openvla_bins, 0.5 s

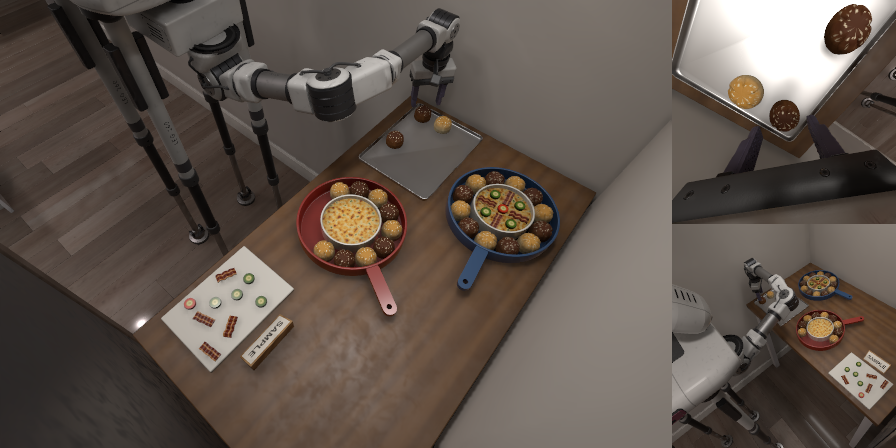R 261 -356 1131, 2 54 84, -99 9 -4, 62. Camera 830, 0 -54 -84

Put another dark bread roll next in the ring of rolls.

127 141 148 128 128 128 144
